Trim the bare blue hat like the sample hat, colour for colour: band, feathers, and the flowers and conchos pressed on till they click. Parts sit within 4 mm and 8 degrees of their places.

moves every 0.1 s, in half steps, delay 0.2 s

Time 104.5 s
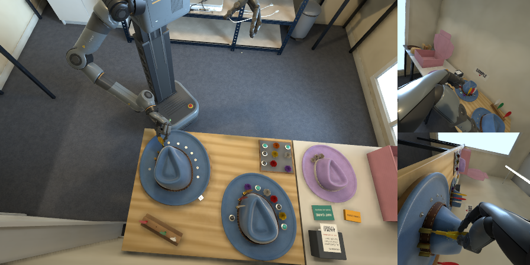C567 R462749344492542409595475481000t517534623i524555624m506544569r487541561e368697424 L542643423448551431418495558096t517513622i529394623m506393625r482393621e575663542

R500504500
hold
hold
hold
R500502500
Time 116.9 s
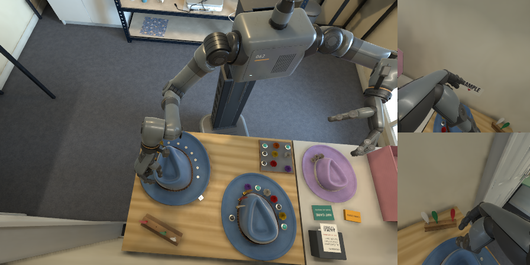C567 R463708287537588471417518447006t517530624i525562625m506544575r487541567e477712390 L614643310421551465457495590096t517513622i529394623m506393625r482393621e701663397

R443548435
R443548435498502500500
R443548437
R446546440
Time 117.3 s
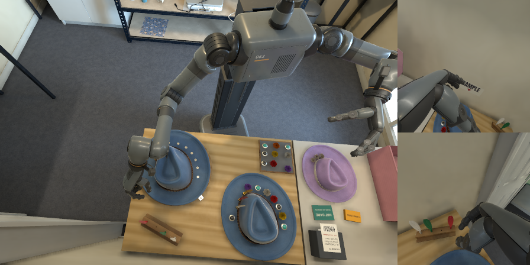C567 R451718274538588472417518447006t517530624i525562625m506544575r487541567e476709381 L614643309421551465457495590096t517513622i529394623m506393625r482393621e701663397

R451540445498502502500
R464532459
R476520473
R489508486
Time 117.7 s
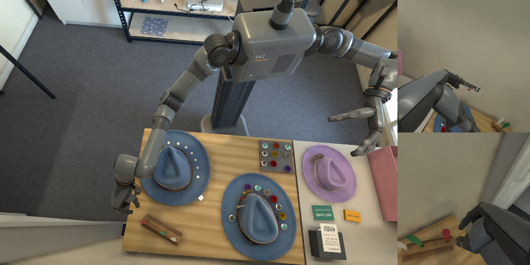C567 R439729259537588471417518448006t517530624i525562625m506544575r487541567e476702367 L614643309421551465457495590096t517513622i529394623m506393625r482393621e701663397

hold
R500500502
hold
hold
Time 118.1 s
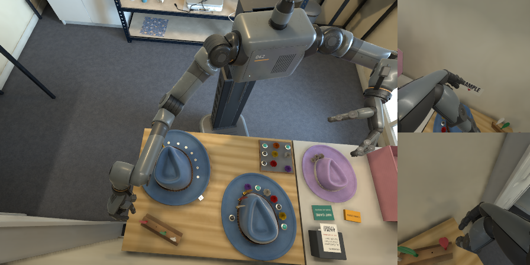C567 R437731257537588471416517448006t517530624i525562625m506544575r487541567e476701366 L614643309421551465457495590096t517513622i529394623m506393625r482393621e701663397

hold
R512510489
R522522479
R527526476502500500500
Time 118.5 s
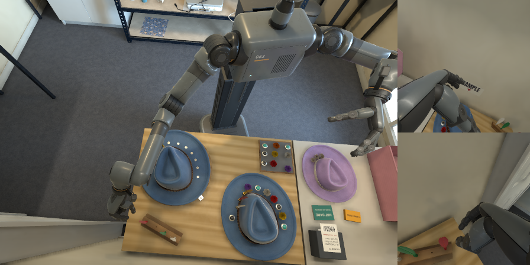C567 R438732256536588471416517448006t517530624i525562625m506544575r487541567e477701365 L614643309421551466457495590096t517513622i529394623m506393625r482393621e701663397

R527524474
R524524480
R519520486
R512518491
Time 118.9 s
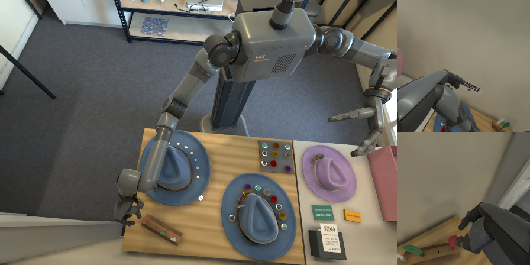C567 R444737251537589472417518448006t517530624i525562625m506544575r487541567e481701361 L614643309421551466457495590096t517513622i529394623m506393625r482393621e701663397

R509516496
hold
R504502499
hold
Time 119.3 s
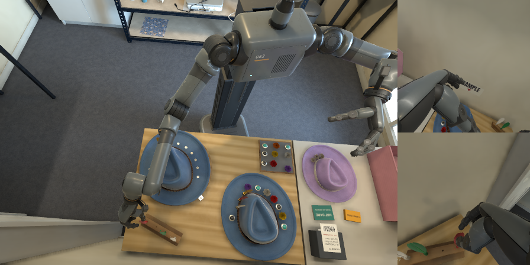C567 R446741250537589471416518448006t517530624i525562625m506544575r487541567e482702360 L614643309421551465457495590096t517513622i529394623m506393625r482393621e701663397

R500500500t500506500i500495500
hold
Rt500506500i500495500
Rt500506500i500495500
